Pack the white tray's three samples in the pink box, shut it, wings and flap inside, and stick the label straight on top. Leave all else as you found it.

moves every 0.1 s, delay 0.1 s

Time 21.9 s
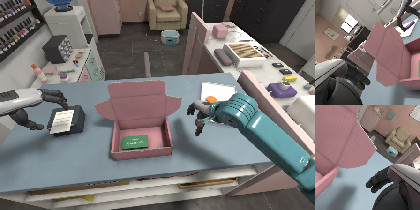C548 R537617332484599499488500599083t515497624i521595626m504595626e600595265 L422584312507597525438524425068t515495624i521412626m504411625e363540223

R533509551501500495500
R532509553501500495500
R532509553501500495500
R531509553501500495500
R530509552501500495500
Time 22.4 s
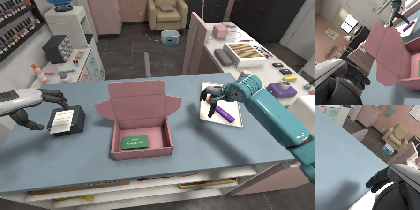C548 R555621358492600499489500599083t515497624i521595626m504595626e601589275 L422584312507597525438524425068t515495624i521412626m504411625e363540223

R529509550501500495500
R527508546502500496500
R521507536502500496500
R513505524
R505502512
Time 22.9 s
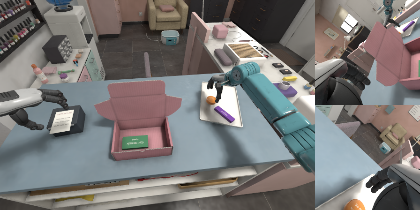C548 R570625382499600500488500599083t515497624i521595626m504595626e592582289 L422584312507597525438524425068t515495624i521412626m504411625e363540223

hold
hold
hold
R500501500
R500505500t500506500i500495500m500495500
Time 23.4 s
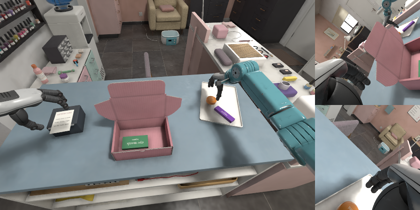C548 R571626385500600500488500599083t515497624i521595626m504595626e590581291 L422584312507597525438524425068t515495624i521412626m504411625e363540223

R501513499t500511500i500490500m500489500
R501522499t500512500i500489500m500489500
R502530499t500511500i500489500m500488500
R501529499t500511500i500489500m500488500
R500522499t500510500i500488500m500489500
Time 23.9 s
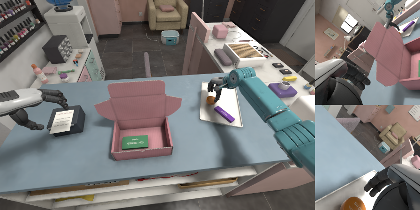C548 R572634385500600500488500599058t515510624i521583626m504583626e589583290 L422584312507597525438524425068t515495624i521412626m504411625e363540223

R500513500t500509500i500495500m500494500
Rt501501499i500499499m500499499
Rt501508499i500496499m501497499
Rt501514498i500491498m501495498
Rt501516498i500490499m500494499
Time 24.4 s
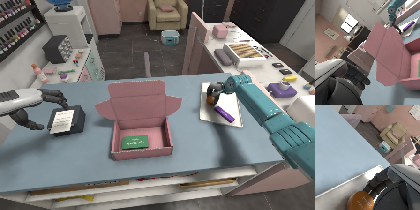C548 R572640385500600501488499599048t515514624i521577625m504576626e587584290 L422584312507597525438524425068t515495624i521412626m504411625e363540223

Rt501517498i499490499m500493499
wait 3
R500496499
R498488497
R492479490
R485475480
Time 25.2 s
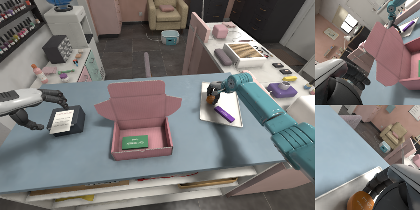C548 R571637384500600501488499599046t515515624i521576626m504576626e588584289 L422584312507597525438524425068t515495624i521412626m504411625e363540223

R475478467
R467481458
R463484452e514511478
R461485449499500500500
R461486448
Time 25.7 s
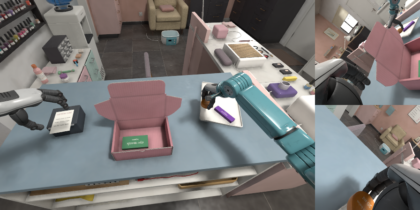C548 R557626365501600501489499599046t515515624i521576626m504576626e596589279 L422584312507597525438524425068t515495624i521412626m504411625e363540223

R460486449
R460486449
R460486450
R458487453
R455489458
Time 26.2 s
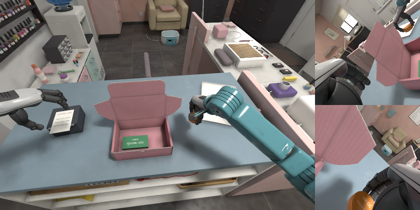C548 R536619338500600501489499599046t515515624i521576626m504576626e595595272 L422584312507597525438524425068t515495624i521412626m504411625e363540223

R449493469
R443497480
R440501489
R443504493e451503513
R456504496e463500509
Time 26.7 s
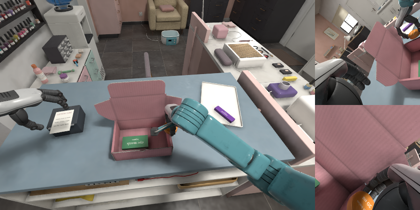C548 R508617326501600500489500599046t515515624i521576626m504576626e574602276 L422584312507597525438523425068t515495624i521412626m504411625e363540223

R470504497e476499504
R486502499
R495501500
hold
R500500500
hold
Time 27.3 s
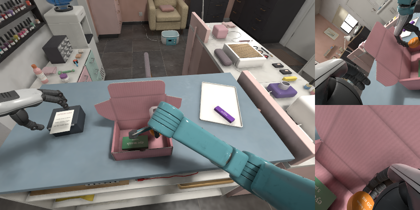C548 R497619325501600500489500599046t515515624i521576626m504576626e562602278 L422584312507597525438524425068t515495624i521412626m504411625e363540223

R500505500
R500515500
R500528499
R501539499
R501541499
R501534500
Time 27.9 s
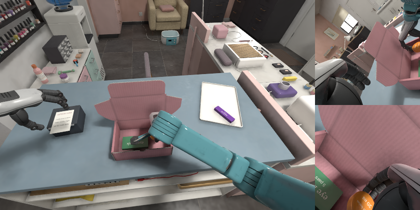C548 R497629325501600500488500599046t515515624i521576626m504576626e565604274 L422584312507597525438524425068t515495624i521412626m504411625e363540223

R500524500
R499514500
R500507500
hold
hold
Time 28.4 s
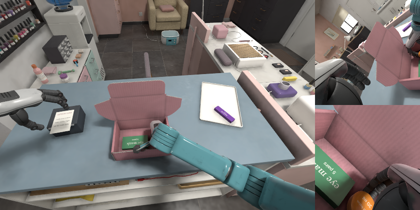C548 R497640325500600500488500599046t515515624i521576626m504576626e566606270 L422584312507597525438524425068t515495624i521412626m504411625e363540223

Rt500512499i500492499m501495499
R500501500t500504500i500497500m500498500
R500500500t500499500i500501500m500501500
R500499500t500499500i500502500
R500495500t500499500i500502500m500502500
R500489499t500498500i500502500m500503500e500497506
R500476499t500495500i500506500m500507500
R502465498500501500500i500507500m500507500
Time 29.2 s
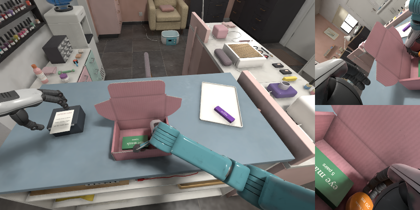C548 R497638325500600500488500599051t515512625i521578626m504578626e566606271 L422584312507597525438524425068t515495624i521412626m504411625e363540223

R508458499500504500500t500498500i500505500
R517459500500507500500
R532469502500513500500
R545481505499518499500e517497502
R554491510499521499500e524497498
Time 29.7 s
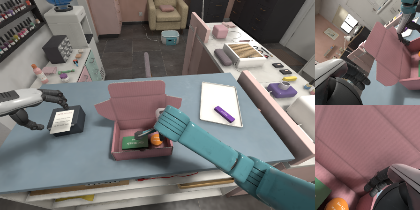C548 R505620325500600501499499600061t515509625i521585626m504585626e567604275 L422584312507597525438524425068t515495624i521412626m504411625e363540223

R557497516500522499500e526498496
R556503521500521499500e525498495
R555507525500520500500e522496496
R554508529500519500500e520495497
R553508530500519499500e517494499
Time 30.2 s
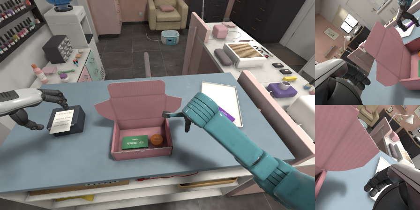C548 R533618333500600500535500593061t515509625i521585626m504585626e579602273 L422584312507597525438524425068t515495624i521412626m504411625e363540223

R553509530500519499500e515493502
R553508530500519499500
R553508529501519500500
R553508529501518500500
R550508528501517499500
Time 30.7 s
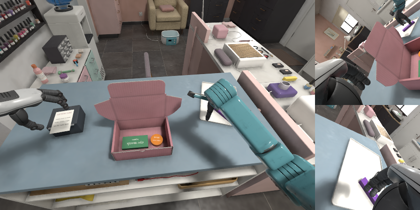C548 R561623349500600499565501576061t515509625i521585626m504585626e586598275 L422584312507597525438524425068t515495624i521412626m504411625e363540223

R545507526501516499500
R534505520501512499500
R523503513500508500500
R511501506500504500500
hold
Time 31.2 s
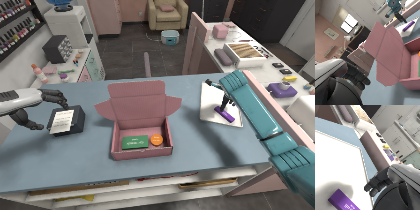C548 R581626360500600499582501558061t515509625i521585626m504585626e587594279 L422584312507597525438524425068t515495624i521412626m504411625e363540223

R500500501501500499500
hold
hold
R500509500t500506500i500495500m500494500
R500518500t500511500i500490500m500488500
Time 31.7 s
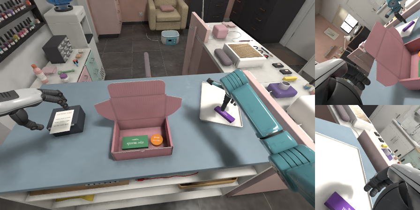C548 R582626361501600500582500557061t515509625i521585626m504585626e587594280 L422584312507597525438524425068t515495624i521412626m504411625e363540223

R500528500500501500500t500512500i500489500m500487499e498504496
R500531501t500511500i500488500m500487499
R500526500t500510500i500487500m500487500
R500517500t500510500i500487500m500488500
R500508500t500511500i500493500m500494500
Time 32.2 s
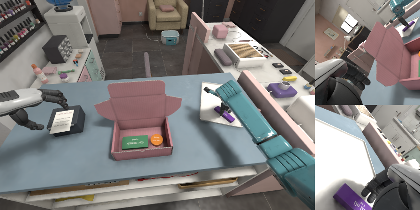C548 R582639361501600500583500556029t515524625i521568626m504567626e585596278 L422584312507597525438524425068t515495624i521412626m504411625e363540223

Rt500503499i500497499m501498499
Rt501509497i499494498m501497498
Rt502515495i499490496m501494497
Rt502517495i499489496
Ri500490497
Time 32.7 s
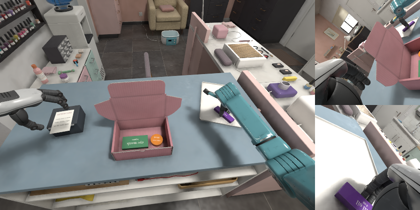C548 R583640361501600500583499556023t515526624i521563625m504563625e585597278 L422584312507597525438524425068t515495624i521412626m504411625e363540223

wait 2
R500496499
R498488498
R489479494500499500500
R478475488500497500500
R464478480500494500500
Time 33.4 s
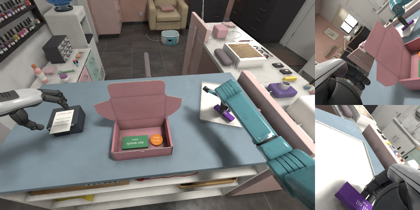C548 R579634359500600500582499557023t515526624i522564626m505564625e585597277 L422584312507597525438524425068t515495624i521412626m504411625e363540223

R453482474499492500500
R446484470499492500500e487508495
R445485469499492500500e484508497
R451487472499493500500e483507499
R456490476499493500500e480508499
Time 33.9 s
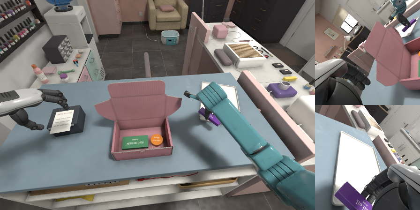C548 R555625345501600500574499568023t515526624i522564626m505564625e580601275 L422584312507597525438524425068t515495624i521412626m504411625e363540223

R457489478500493500500e456518486
R453488475500493501500e430525471
R447487470499492500500e425519467
R444488471499489499500e440508474
R442490476500484499500
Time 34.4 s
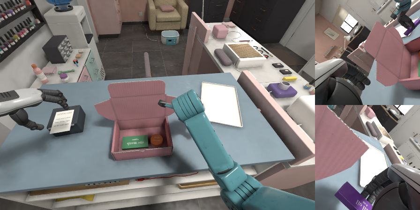C548 R530619332500600500564500577023t515526624i522564626m505564625e555609266 L422584312507597525438524425068t515495624i521412626m504411625e364540223

R439494483500477500500e485497502
R436497489500471501500e502493520
R436500492500467500500e510488532
R436503494499466500500e505485532
R438504494499469501500e499482531
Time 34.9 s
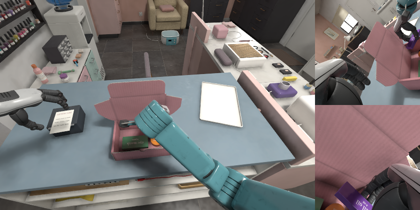C548 R498617324502600501521499598023t515526624i522564626m505564625e547607269 L422584312507597525438524425068t515495624i521412626m504411625e363540223

R443504495499474501500e494480529
R458505496499484501500e493483523
R473504498499492501500e494487515
R487503499e498493508
hold
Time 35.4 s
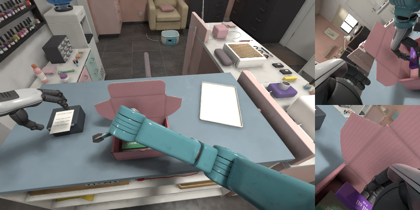C548 R475619322502600501489500599023t515526624i522564626m505564625e544598281 L422584312507597525438524425068t515495624i521412626m504411625e363540223

hold
R501500501500500501500
R500500500
R500500500
hold
R500503500
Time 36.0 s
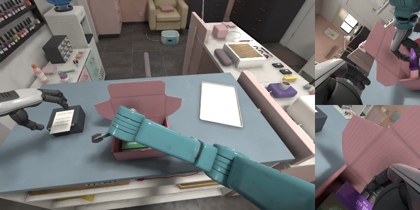C548 R475619322500600500489500599023t515526624i522564626m505564625e544597282 L422584312507597525438524425068t515495624i521412626m504411625e363540223

R500515500e507499504
R500528500e511501502
R501537501e510505496
R500539499
R500529499
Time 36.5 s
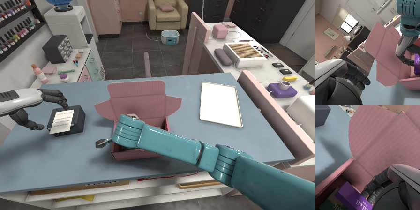C548 R475629322501600500489500599023t515526624i522564626m505564625e547598282 L422584312507597525438524425068t515495624i521412626m504411625e363540223

R500516500
hold
R500502500
hold
hold
R500501500t501511498i499493498m500496499 L502500501500502500500
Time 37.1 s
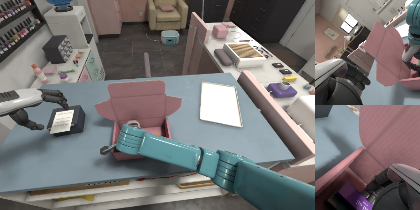C548 R475637322500600501489499599023t515526624i522563626m505563625e548600280 L422584312507597525438524425068t515495624i521412626m504411625e363540223

Rt500503500i500498500m500499500 L504501501500504500500
R500500500t500499500i500501500m500501500 L506501503501506501500
R500499500t500499500i500501500m500502500 L509501503502508501500e502521509
R500494500t500499500i500502500m500502500 L513502504502510501500e503528512
R500487500t500498500i500502500m500502500 L515503505502512501500
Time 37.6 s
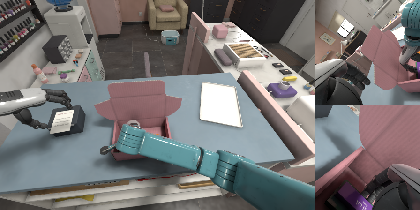C548 R475637322500600500489500599026t515524625i522565626m504565625e548600280 L424584313508596526432524431068t515495624i521412626m504411625e364546226

R501473499500499500500t500494500i500508500m500507500 L518502507503515502500
R505462497500497500500t500489500i500513500m500512500 L520503507503517502500
R514456497502490500500t500486500i500516500m500516500 L522503507503518502500
R526457497505482500500t500486500i500515500m500516500e534490517 L522503507504518502500
R538463499507474500500t500492500 L522503507504518502500
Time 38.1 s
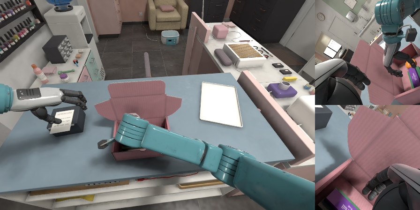C548 R477622321500600502483498598049t515513625i522578626m504578626e550598283 L434586317513595527415525453068t515495624i521412626m504411625e368562237

R545469500508467500500 L521503507503518502500
R544472502508464500500 L519502509503518503500
R540473504509463500500 L517502510502518503500
R535475506509462500500 L514502511502518502500
R532476508509462500500 L511502512501518503500
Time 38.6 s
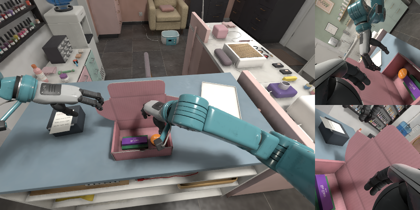C548 R497605322495599516433485573067t515505625i522588626m504588626e583589287 L444587321518594528404523485068t515495624i521412626m504411625e376570251

R530475510508463500500 L508501514500518503500
R530476511508463501500 L506501515500518503500
R528477512508463501500 L504501516500518504500
R525478515508464500500 L503500516500517504500
R516483520506464499500 L502500516499516504500
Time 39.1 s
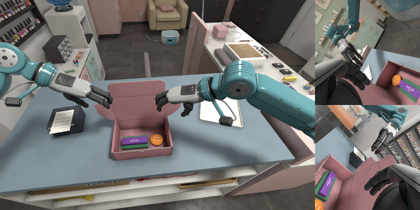C548 R512593327482596523403479512068t515505625i522588626m504588626e606571285 L449588328521595522403518518068t515495624i521412626m504411625e386571267

R506489525503463497500 L502500514499514503500
R496495528501464495500 L501501512500512503500
R491499528500467494500 L501501509500509502500
R491500521500475495500 L501500506500506502500
R494500514501483496500 L501499504500504501500
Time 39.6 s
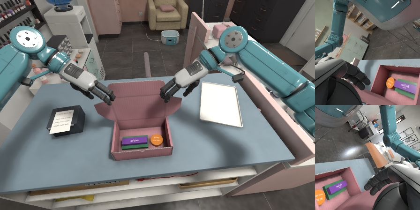C548 R515588339474596514415484450068t515505625i522588626m504588626e592565298 L450588334521596516409513540068t515495624i521412626m504411625e395567278

R498500507501492497500
L500500500500501500500
R500500501500500500500
hold
hold
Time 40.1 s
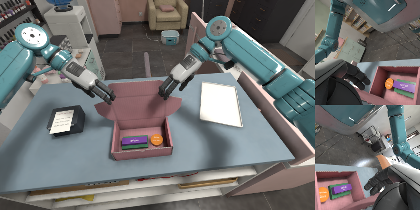C548 R513587342476596510423487437068t515505625i522588626m504588626e584562303 L450588335521597515411513544068t515495624i521412626m504411625e397566280

R499509501500499499500t500503500i500497500m500495500 L501509502500501501500t500495500i500504500m500505500
R498518502500498499500 L502517503500502501500
R497523503t500503500m500495500 L502522504i500504500m500505500
R497522503t500503500i500497500m500495500 L501522504t500496500i500504500m500505500
R498518502500503500500t500503500m500495500 L501518502500498499500t500496500i500504500m500505500
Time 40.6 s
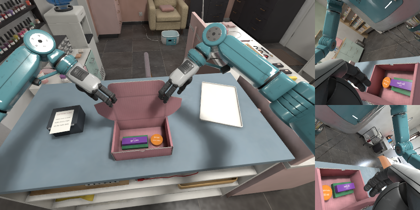C548 R512593343476597510424488436061t515508625i521585626m504583626e582564303 L450593336521597514412512546059t515490624i521415626m504416625e398568281

R499512501500507502500t500503500i500497500m500495500 L501512500500494498500t500496500i500505500m500505500
R501506498500512503500t500503500i500497500m500494500 L500506497500488497500t500496500i500505500m500505500
R503501496500517505500t500503500i500496500m500494500 L499501495501482496500t500496500i500505500m500505500
R503500493500522506500t500504500i500495500m500494500 L499500493501478494500t500496500i500505500m500505500
R502500492499526507500t500504500i500494500m500494500e534510476 L499499492501474492500t500496500i500506500m500505500e475512466
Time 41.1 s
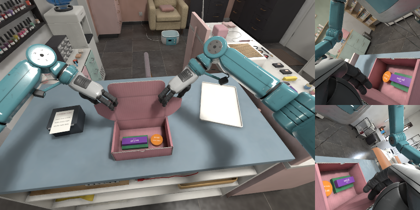C548 R512599343474596514415484449051t515512625i521580626m505575626e587569299 L451599336522596518406515531046t515485625i521423626m504424625e395573275

R500499491499531511500t500504499i500494499m500494499 L502499491502469489500t500496500i500506500m500506500e473513458
R497499490500532514500t501505499i500493499m499493499 L505499491503468486500t501495500i500506500
R493498492501521515500t502505500i500494500m499493499 L508498494504479486500t502495500i500506500m499506499
R490499496502508513500 L510499498505492488500t502494500i500506500m499506500
R488501499503500511500t502505500i500495500m500495500 L512501502505500490500i500506500m500505500
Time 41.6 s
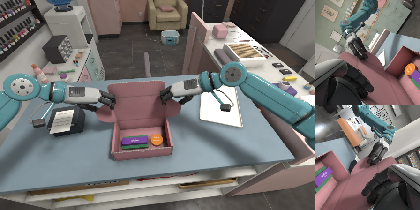C548 R511598340466590527406467493038t513516624i521571625m504566625e603575286 L452598333527590533407533487036t513482625i521432626m504431625e384580256

R487501499503497510500t502501500i500494500m500496501 L513502502505503491500t502498500i500506500m500505500
R489501498503497509500i500494500m500496501 L511501501505503492500i500506500m500505500
R491502498503497507500i500495500m500496500 L509502500504502494500i500506499m500504500
R492503498502498504500i500494500m500495500 L508502500502501496500i500506499m500505500
R493502498i500494500m500495500 L508503499501501498500i500506500m500504501
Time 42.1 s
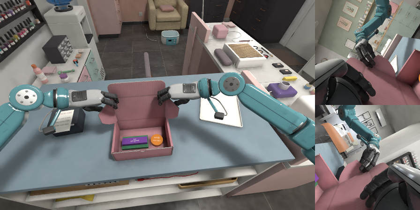C548 R506598339451582531413452489034t512512624i521563626m504558625e602581282 L458598333540582540412547491029t512485625i521441626m504440625e386585253

R495502497i500494500m500495500 Lm500504500
R496502497t503505500i500494500m500495500 L505503499i500505500m500505500
Ri500494500 Lm500505500
Rt503511499i499496498m500499499 Lt503488499i500504499m500501500
R498503500t504524497i499489495m500496497 L503503500t504475495i499510495m500503497
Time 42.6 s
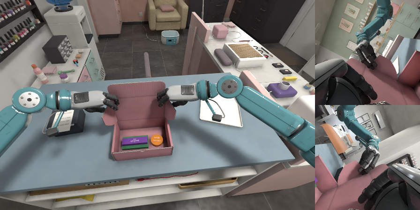C548 R504598338450581532413451488027t513511624i521554626m504551625e601582282 L459598333542581541413549492022t512485625i521449626m504447625e387586253

Rt504536492i498484491m501493495 Lt505464490i498517491m500507495
Rt504536490i499485491m501492495 Lt505464488i498516491m500508495
Rt503528491i498490495m500492497 Lt504471489i499512493m501507497
Rt503527491i497487495m500494499 Lt504472490i498515493m501505499
Ri498484493m501493498 Li498516492
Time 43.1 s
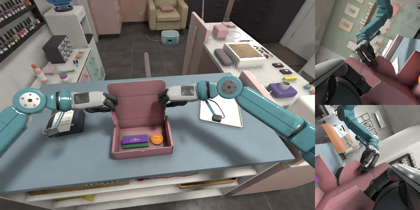C548 R504599338450581532413451488001t515528623i521544621m505544621e601582282 L459599333542581541413549492000t514471623i521457622m504454621e387587252

Rt504530489i497482491m502493497
Ri498484491 Lt505471489
Rt505532488
Ri498486492
R496501497501499502500 L504501498502502499500
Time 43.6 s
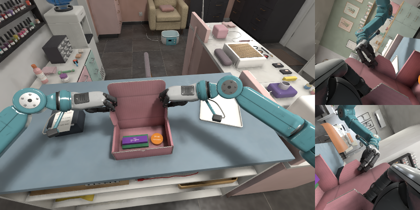C548 R505599338451581532413452489000t513526624i520540622m504542622e601582282 L459599333541581541413548492000t514472623i520458622m505455622e387586252

R497504492505499502500 L504504493505502500500
R498507485510498502500 L505507487510501500500
R498510479515498503500 L506510480515501501500
R499513476517498504500 L507513477518502501500
R500515475518498504500 L507515476519502501500
